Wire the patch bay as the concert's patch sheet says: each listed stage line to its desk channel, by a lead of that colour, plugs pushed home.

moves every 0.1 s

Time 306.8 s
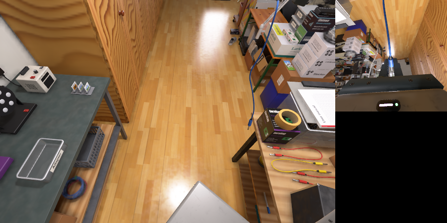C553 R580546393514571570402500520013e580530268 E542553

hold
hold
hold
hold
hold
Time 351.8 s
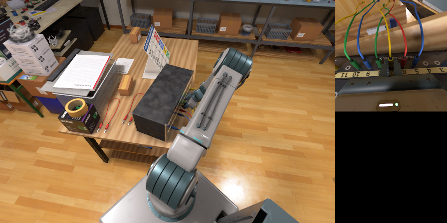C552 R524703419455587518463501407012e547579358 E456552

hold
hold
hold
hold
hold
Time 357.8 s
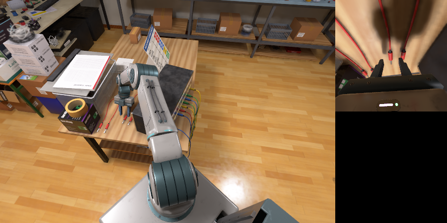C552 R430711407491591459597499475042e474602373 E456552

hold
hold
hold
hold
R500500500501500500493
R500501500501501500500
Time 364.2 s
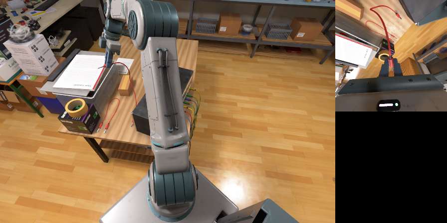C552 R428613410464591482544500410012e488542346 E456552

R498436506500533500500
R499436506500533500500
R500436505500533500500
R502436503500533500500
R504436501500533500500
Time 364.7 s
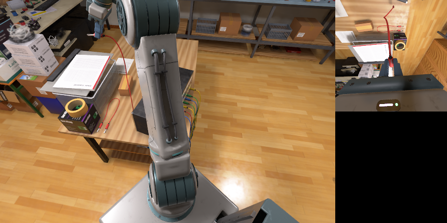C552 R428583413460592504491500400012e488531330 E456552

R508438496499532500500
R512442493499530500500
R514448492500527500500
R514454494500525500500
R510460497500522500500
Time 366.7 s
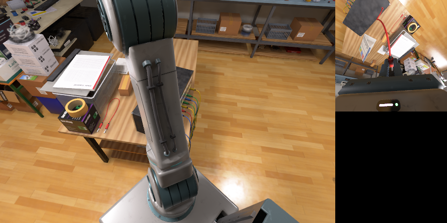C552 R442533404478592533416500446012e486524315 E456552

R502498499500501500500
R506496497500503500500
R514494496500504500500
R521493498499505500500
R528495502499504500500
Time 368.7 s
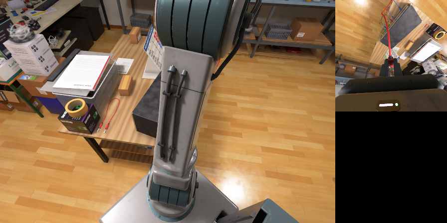C552 R534541400484592536408500460012e507520305 E456552

R536539496500495499500
R532544494500495500500
R526550494500494500500
R520557494500492499500
R511563495500491499500
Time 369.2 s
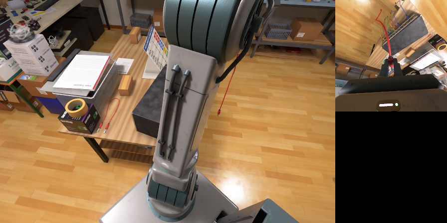C552 R548568397480592534414500449012e510520305 E456552

R503566495499490500500
R496567493499489500500
R492568491500489499500
R489568487500490499500
R487567485500490500500
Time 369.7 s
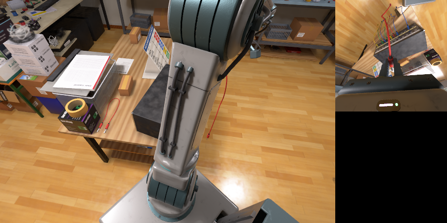C552 R545600393474592530424500435012e511521307 E456552

R487568485500489500500
R488569485499489500500
R488568485499489499500
R487568485500490499500
R486568485500490500500
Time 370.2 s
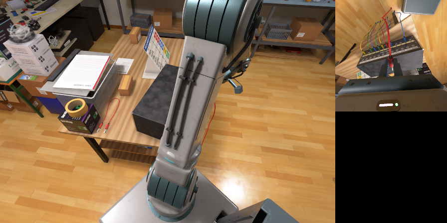C552 R538640385469592523440500420012e517525318 E456552

R485567486500490500500
R484566489500491500500
R482565491500492500500
R483561495500493499500
R485555498500494499500
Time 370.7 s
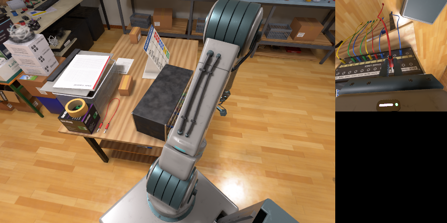C552 R529675380465592518453499412012e529539335 E456552

R489547499500495500500
R493541499500495500500
R493537499500495500500
R491534501501496500500
R490530502
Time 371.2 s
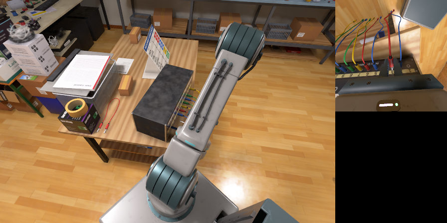C552 R524696380464592515461500408012e541555346 E456552

R489526503500499500500
R491518503
R494511503
R497504501e507505499
R499501500e505502498
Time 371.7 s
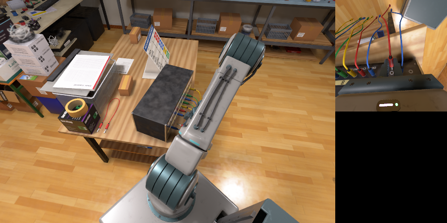C552 R520703381463592515461500408012e546563349 E456552

hold
hold
hold
hold
hold
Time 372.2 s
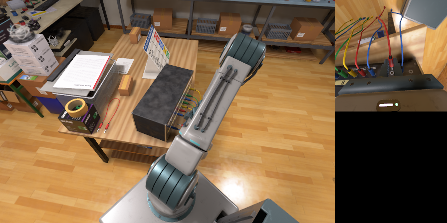C552 R521703381463592515461499408012e547563349 E456552

hold
hold
hold
hold
hold
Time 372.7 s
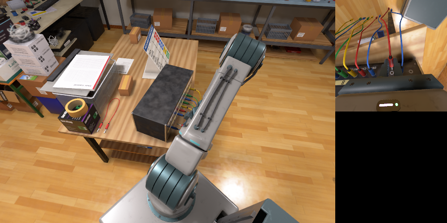C552 R521703381463592515461499408012e547563349 E456552

hold
hold
R498500501
R496500502
R495500503500500499500
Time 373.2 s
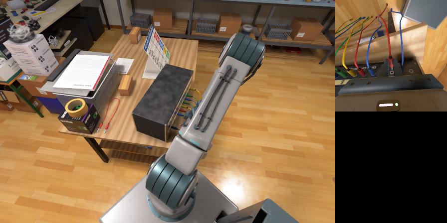C552 R520703382464592515461500408012e546563350 E456552

R495499503
R495499503500499499500
R495500503
R494500503
R494500502
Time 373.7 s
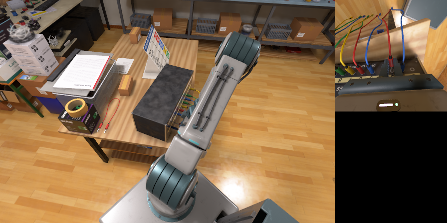C552 R517702383464592515462500407012e544563351 E456552

R495500502
R495500502
R495499502
R493499502
R492499503
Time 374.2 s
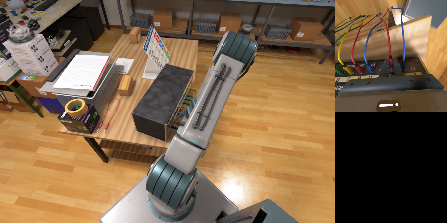C552 R514703384466593514462500408012e542563352 E456552

R491499503
R493499502
R492499502
R491499503
R491499503
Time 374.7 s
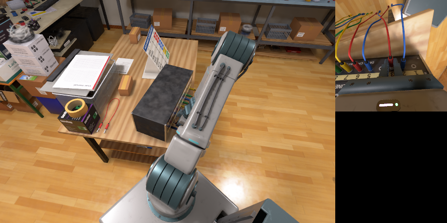C552 R512703385465593514461500408012e541564353 E456552

R490499503
R488499504
R486499505
R485499505
R485499505501499502500
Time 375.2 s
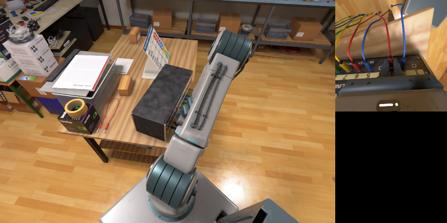C552 R511703386467593514461500408012e539563354 E456552

R487498504
hold
hold
R495498501
hold
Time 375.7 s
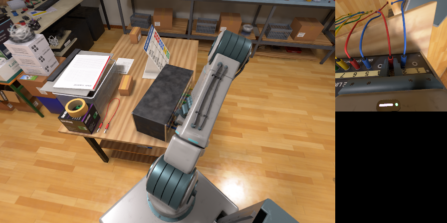C552 R509703387466593514461500408012e539564354 E456552

hold
hold
hold
R494498501
R493498502
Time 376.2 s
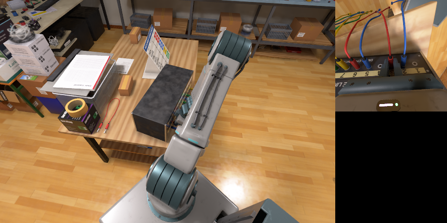C552 R509703387466593514461500408012e539564354 E456552

R492498502
R492498502
R492498502
hold
hold
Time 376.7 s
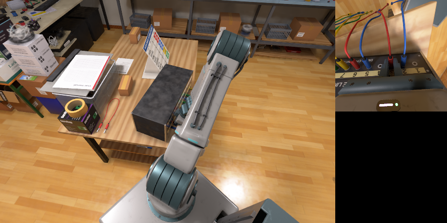C552 R509703387466593514462500408012e538564354 E456552

R492498502
hold
hold
hold
hold
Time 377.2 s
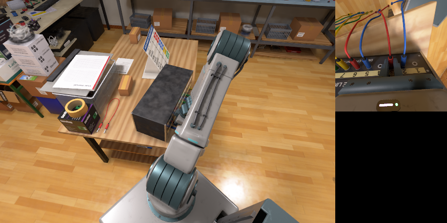C552 R509703387466593514461500408012e538564354 E456552

hold
hold
R493498502501499502510
R495499501501499502505
R503501499
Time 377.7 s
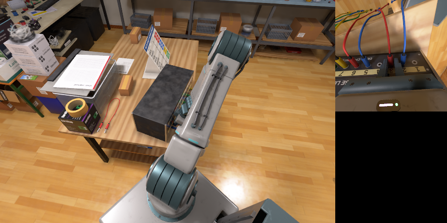C552 R508703387465593515462500408017e539564354 E456552

R503501499500500501506
hold
R501500500
R502498500
R504494498
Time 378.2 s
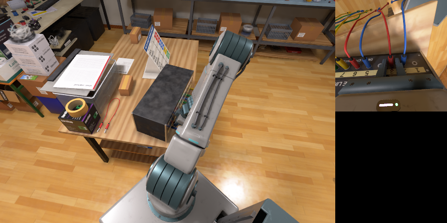C552 R509703387465592515462500408024e540564354 E456552

R507486496
R511472494500499499500e478471490
R510458493499497497503e461458486
R501445496498494494500
R492438497497491491500
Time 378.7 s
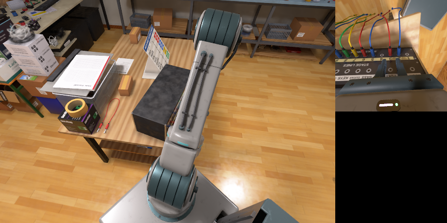C552 R512682384469595511468501405027e526547347 E456552

R485435499496489489500
R483435499496489489503
R483435500497489488500
R482436501498489489503
R474440502498487491500
